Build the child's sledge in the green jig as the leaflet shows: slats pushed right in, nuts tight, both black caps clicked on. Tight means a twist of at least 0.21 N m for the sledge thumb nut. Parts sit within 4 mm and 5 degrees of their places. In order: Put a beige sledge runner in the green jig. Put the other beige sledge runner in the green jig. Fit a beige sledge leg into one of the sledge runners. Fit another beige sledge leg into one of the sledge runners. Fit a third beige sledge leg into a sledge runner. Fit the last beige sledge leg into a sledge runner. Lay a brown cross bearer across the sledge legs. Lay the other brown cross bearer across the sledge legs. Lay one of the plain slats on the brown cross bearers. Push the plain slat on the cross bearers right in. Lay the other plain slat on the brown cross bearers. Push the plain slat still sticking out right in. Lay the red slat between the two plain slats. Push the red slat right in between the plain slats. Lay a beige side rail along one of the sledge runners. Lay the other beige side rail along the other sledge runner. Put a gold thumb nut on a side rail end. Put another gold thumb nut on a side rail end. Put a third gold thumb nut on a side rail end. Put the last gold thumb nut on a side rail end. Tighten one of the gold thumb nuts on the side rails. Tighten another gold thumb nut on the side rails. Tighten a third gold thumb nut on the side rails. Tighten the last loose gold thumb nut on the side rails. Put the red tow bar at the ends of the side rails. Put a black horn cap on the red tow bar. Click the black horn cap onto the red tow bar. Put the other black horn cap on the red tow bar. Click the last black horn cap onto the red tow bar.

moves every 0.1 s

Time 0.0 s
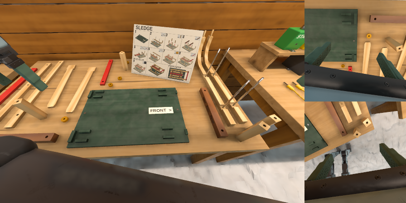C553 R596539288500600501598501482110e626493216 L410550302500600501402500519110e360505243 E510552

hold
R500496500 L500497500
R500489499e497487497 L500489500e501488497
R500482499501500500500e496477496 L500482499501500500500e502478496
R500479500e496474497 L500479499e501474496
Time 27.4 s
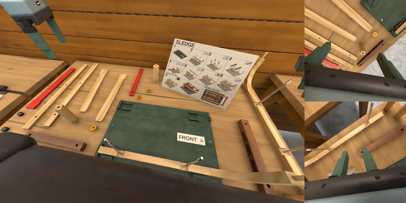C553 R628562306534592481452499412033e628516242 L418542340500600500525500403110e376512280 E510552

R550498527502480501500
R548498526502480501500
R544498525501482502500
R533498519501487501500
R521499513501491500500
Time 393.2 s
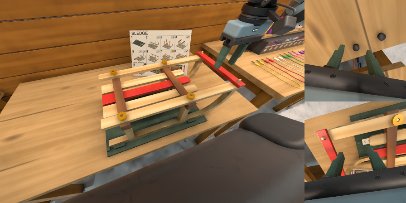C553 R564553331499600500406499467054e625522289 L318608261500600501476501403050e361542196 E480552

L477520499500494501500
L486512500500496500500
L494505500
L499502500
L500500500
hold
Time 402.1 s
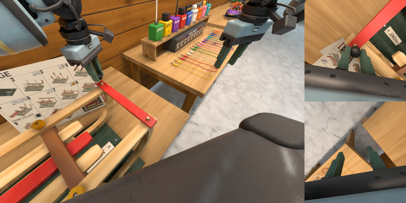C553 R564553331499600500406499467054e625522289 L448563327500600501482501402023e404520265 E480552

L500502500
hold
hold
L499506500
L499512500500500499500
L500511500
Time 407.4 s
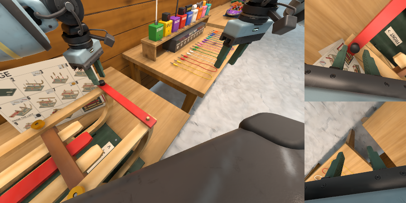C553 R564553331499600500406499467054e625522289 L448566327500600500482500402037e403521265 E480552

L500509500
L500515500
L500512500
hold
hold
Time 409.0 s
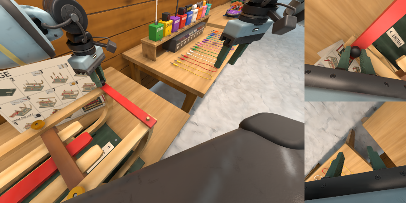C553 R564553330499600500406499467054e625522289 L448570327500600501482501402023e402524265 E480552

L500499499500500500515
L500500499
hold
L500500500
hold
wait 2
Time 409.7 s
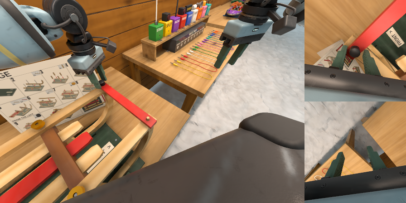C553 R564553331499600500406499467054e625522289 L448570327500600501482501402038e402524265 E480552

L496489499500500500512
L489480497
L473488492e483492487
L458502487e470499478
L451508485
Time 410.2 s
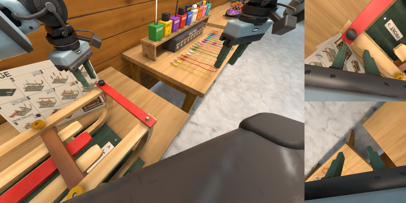C553 R564553330499600500406499467054e625522289 L437566324500600501482501402040e395521259 E480552

L451509484
L452508484
L451508485
L452508485
L452509485
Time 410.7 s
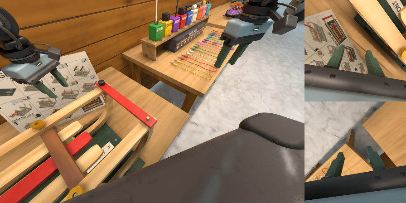C553 R565553330499600500406499467054e625522289 L412570316500600501482501402050e379526245 E480552

L451509485500500500500e481505474
L451508485e483503473
L451507485
L452509485
L452508485
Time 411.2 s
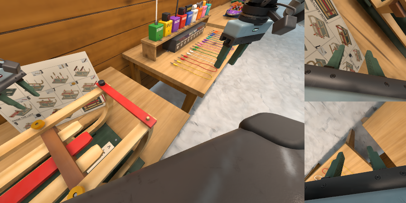C553 R564553331499600500406499467054e625522289 L382575307500600501482501402050e370529231 E480552

L451508485
L452508485
L452508485
L452508485
L452508485e496500491
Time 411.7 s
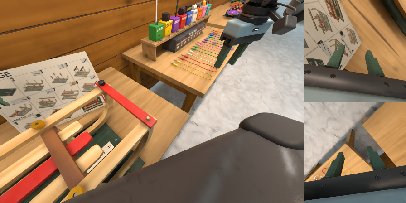C553 R564553331499600500406499467054e625522289 L355580299500600501482501402050e366533223 E480552

L454508486
L458507488
L468506490
L481503494
L491501497
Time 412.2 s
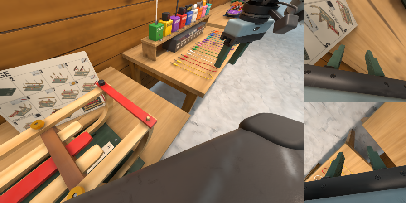C553 R565552330499600500406499467054e625521289 L335583293500600501482501402050e365533221 E480552

hold
hold
hold
B500501502
B500503509
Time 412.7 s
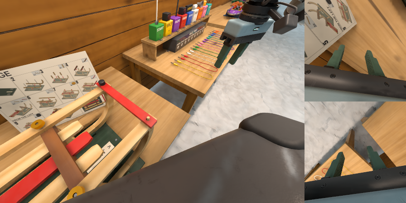C553 R564553330499600500406499467054e625521289 L335583292500600501482501402050e365534222 E480552

B501505518
B501507527
B502509535
B502511544
B502513551
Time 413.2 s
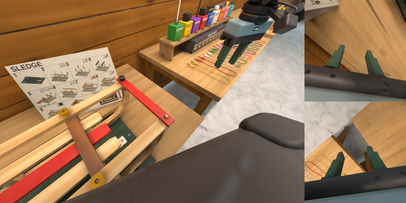C553 R564553330499600500406499467054e628521287 L335583292500600501482501402050e366534224 E480552

B503515558
B503517564
B503519569
B503520573
B503520577
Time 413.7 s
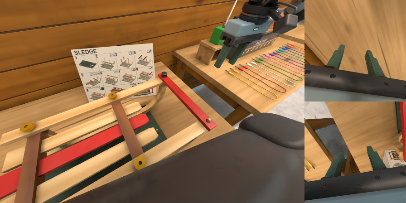C553 R565553330499600500406499467054e629521286 L335583292500600501482501402050e367534226 E480552

B503520578
B503521579
B503521580
B503520579
B503520576
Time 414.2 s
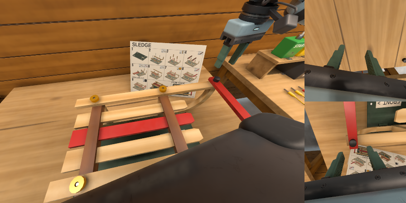C553 R565553330499600500406499467054e629521286 L335583292500600501482501402050e367534226 E480552

B503519572
B503518567
B502517563
B502515556
B502513550
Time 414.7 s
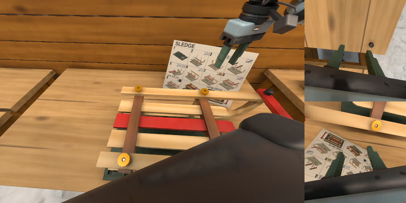C553 R565552330499600500406499467054e628521287 L335583293500600501482501402050e367534224 E480552

B502511543
B502508534
B502506525
B501504516
B500502507
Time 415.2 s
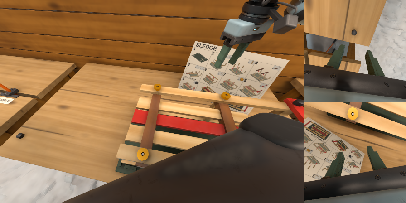C553 R565553330499600500406499467054e626521289 L335583293500600501482501402050e366534222 E480552

hold
hold
hold
hold
hold
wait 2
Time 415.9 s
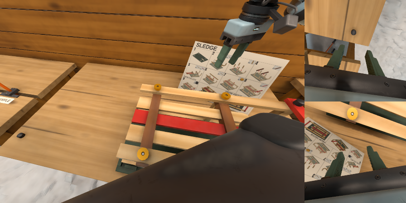C553 R565553330499600500406499467054e625521289 L335583292500600501482501402050e365534221 E480552

L500508501
L500518501
L501532502
L501543502
L502549503500501500500
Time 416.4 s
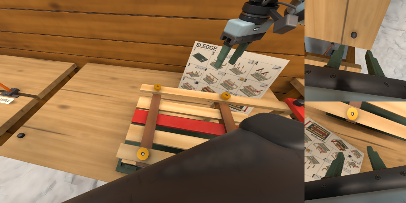C553 R565553330499600500406499467054e625521289 L335596293500600501482500402050e365539222 E480552

L502547503
L501536502
L500522501
L500510501
hold
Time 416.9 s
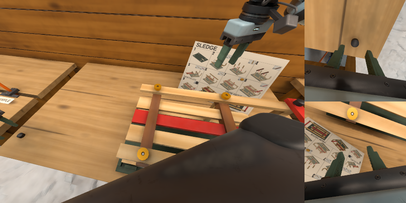C553 R565553330499600500406499467054e625521289 L335613294500600500481500402050e366546224 E480552

hold
hold
hold
L501500500
hold
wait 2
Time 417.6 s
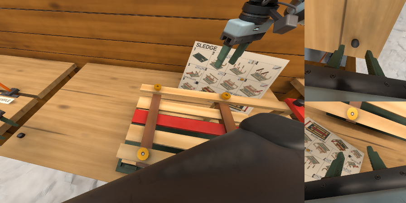C553 R565553330499600500406499467054e625521289 L336613294500600501481501402050e366546224 E480552

L499510500
L499520500501500500500
L500523500
L500520500
L500519501
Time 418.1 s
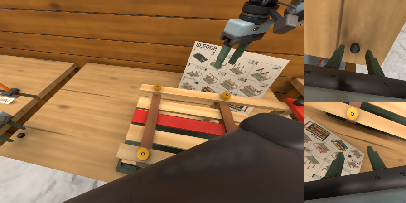C553 R565553330499600500406499467054e625521289 L335623294500600501481501402050e367550225 E480552

L500517501
L500510500
hold
hold
L501500500500500500460
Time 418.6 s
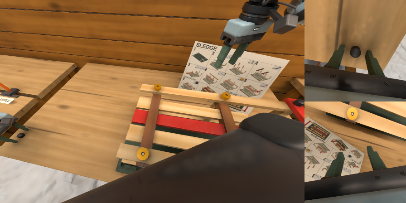C553 R565553330499600500406499467054e625521289 L335626295500600501481501402048e368552227 E480552

L500500500500500500460
L500500500500500500460
hold
hold
hold
L506487499
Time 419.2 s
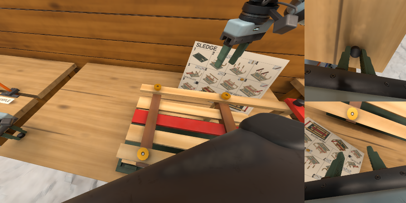C553 R565553330499600500406499467054e625521289 L335626295500600501481501402023e368552226 E480552

L515474499e493483488
L530471500
L544476500
L548479500
L549479500
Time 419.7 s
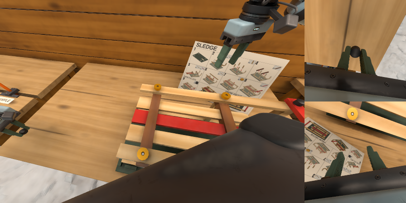C553 R565552330499600500406499467054e625521289 L354613294499600502481502402023e364544218 E480552

L549478500
L549478500
L549478500e501490504
L550479500e502489507
L550479500
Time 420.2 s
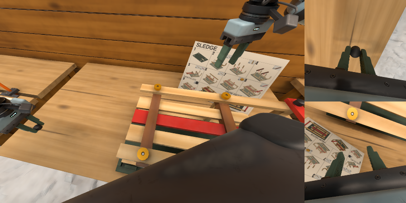C553 R565552330499600500406499467054e625521289 L378602294499600502481502402023e364539218 E480552

L549479500
L548479500
L549478500
L549478500e509487521
L549479500e513485526
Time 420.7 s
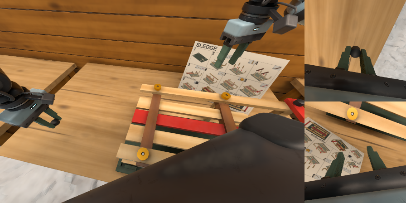C553 R565553330499600500406499467054e625521289 L408589294500600502481502402023e368534228 E480552

L549479500
L549479500
L549479500
L548479500
L548479500e525483529
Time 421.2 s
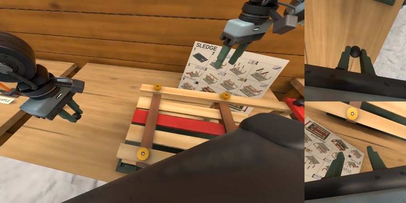C553 R565553330499600500406499467054e625521289 L436577294500600502481502402023e377527243 E480552

L549478501e528479528
L549478501
L549479500500499500500
L548478500
L548479500
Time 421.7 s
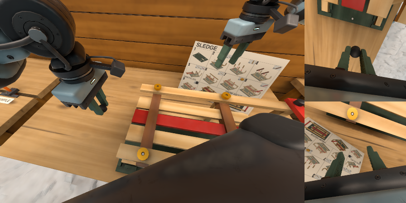C553 R565552330499600500406499467054e625521289 L463565293500600501482501402023e395517258 E480552

L547480500
L543482500
L532486500
L519491500e517491505
L508496500e508493501
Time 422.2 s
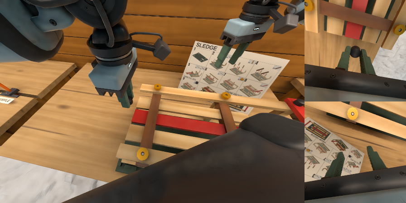C553 R564553330499600500406499467054e625521289 L483556293500600501482501402023e411510265 E480552

hold
hold
hold
L500500500
B498498498
B495494494
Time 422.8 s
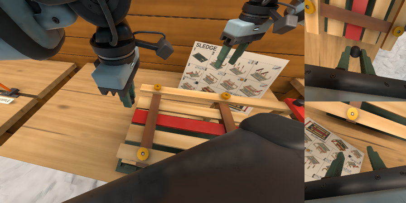C553 R565553330499600500406499467054e626521289 L484556293500600501482501402023e412510265 E480552

B492490490
B489486486
B486482483
B482479479
B479476476
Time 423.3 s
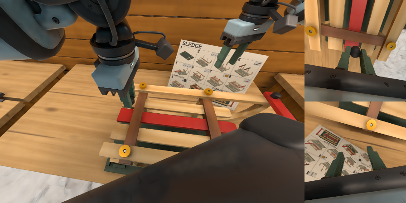C553 R565553330499600500406499467054e626521289 L484556293500600501482501402023e412510265 E480552

B477473473
B475471471
B473469468
B472467466
B471465465
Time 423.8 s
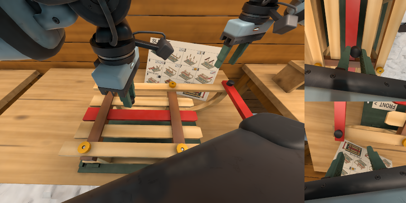C553 R565553330499600500406499467054e629521286 L484556293500600501482501402023e415510266 E480552

B469464464
B468464463
B469464463
B469464463
B470465464
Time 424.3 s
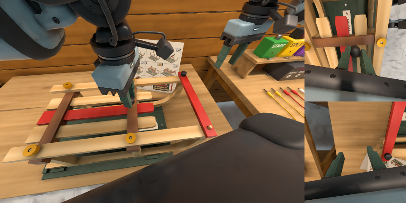C553 R565553330499600500406499467054e625521289 L484556293500600501482501402023e412510265 E480552

B471466465
B472467467
B474469469
B476472471
B478474474
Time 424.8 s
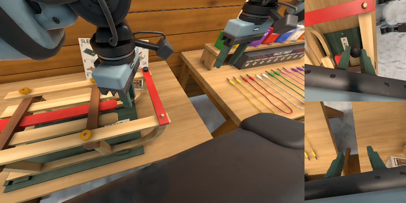C553 R564553330498600500406499467054e628522287 L484556293500600501482501402023e414510266 E480552

B481477477
B483480480
B486484484
B490488488
B494492492
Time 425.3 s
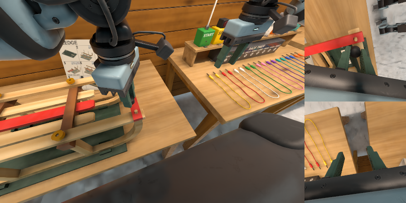C553 R564553330498600500406499467054e626522289 L484556293500600501482501402023e412510266 E480552

B497496496
hold
hold
L499507500
L499513500
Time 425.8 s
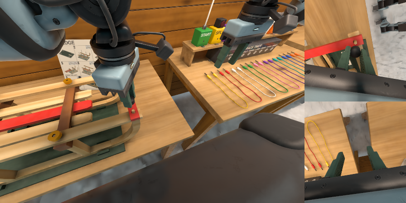C553 R565553330499600500406499467054e625521289 L484557293500600502482502402023e412510265 E480552

L498516500
L498515500499501499500
L499509500
L500503500500500500500
hold
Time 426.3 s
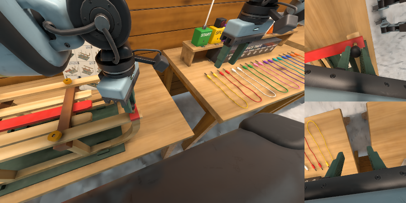C553 R565553330499600500406499467054e625521289 L483563293501600501481501402023e410514266 E480552

hold
hold
hold
L500505500
L501511500
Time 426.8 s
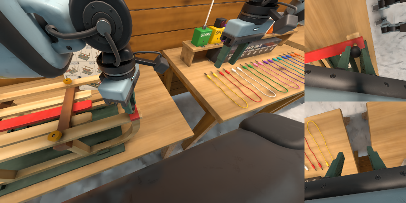C553 R565553330499600500406499467054e625521289 L483564293501600501481501402023e410514266 E480552

L501511500
L501507500
L500505500
L500505500
hold
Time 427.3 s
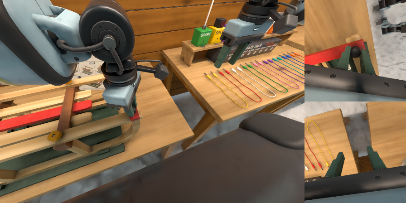C553 R565553330499600500406499467054e625521289 L484569293501600501481501402023e410516267 E480552

hold
L499500500
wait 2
L499503500500500499500
L499505500500500499514
L499504500
hold
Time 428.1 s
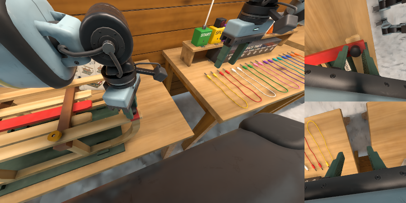C553 R565553330499600500406499467054e625521289 L483570293502600501481501402037e410517267 E480552

L500500500
L500498500
L501491500
L501485500500500501500
L501488500500500502500
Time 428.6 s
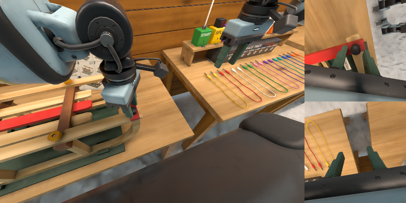C553 R565553330499600500406499467054e625521289 L483567293501600501481501402037e410516267 E480552

hold
hold
L500501500500500500463
hold
hold
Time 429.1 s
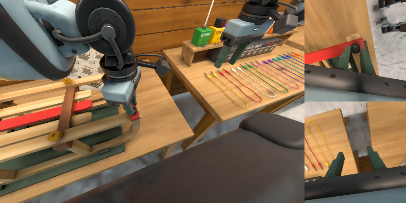C553 R565553330499600500406499467054e625521289 L484566293500600501481501402024e411515267 E480552

hold
hold
hold
hold
L500505500
L500509500
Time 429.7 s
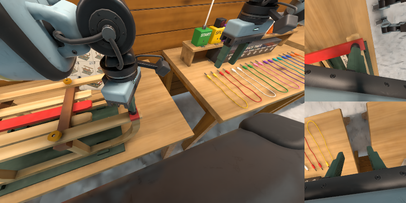C553 R565553330499600500406499467054e625521289 L484566293500600501481501402000e411515267 E480552

L499510500
L499513500
L499516500
L499519500
hold
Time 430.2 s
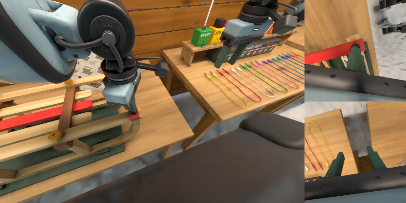C553 R564553331499600500406499467054e625522289 L484567294501600502481502402000e411516268 E480552

hold
L498513499
L498507499e500500500
L499502500e500497499
L499497500499500500537
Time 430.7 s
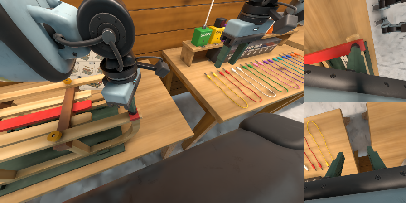C553 R565553330499600500406499467054e625522289 L484567293500600501481501402000e411515267 E480552

L499496500
L500497500
hold
hold
hold
L500501500
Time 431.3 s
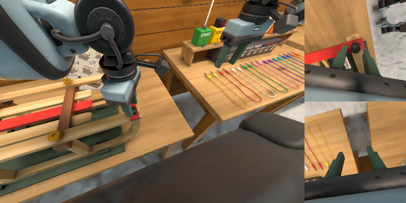C553 R565553330499600500406499467054e625521289 L484566293501600501481501402037e411514267 E480552

L500508500
L500515500
L500512500
hold
L500500500
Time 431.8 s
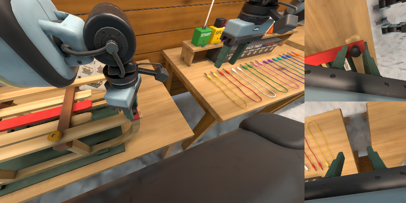C553 R565553330499600500406499467054e625521289 L484570293501600500481501402037e411517267 E480552

L500500500500500500463
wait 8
L500501500
hold
hold
L500499500
L500498500
hold
hold
L500499500
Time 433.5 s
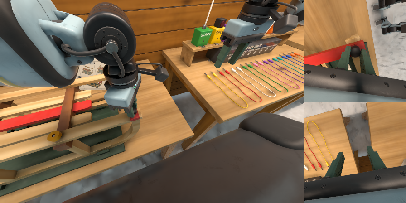C553 R565553330499600500406499467054e625521289 L484570293501600500481500402023e411517267 E480552

L500500500501500500515
L500501500
hold
hold
hold
hold
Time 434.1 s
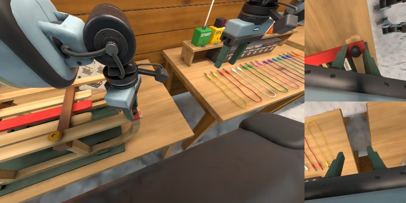C553 R565553330499600500406499467054e625521289 L484570293501600501481501402038e411517267 E480552

L501484501500500500540
L502468503500500500540
L505458509500500500537
L508455514
L509456516e520478498
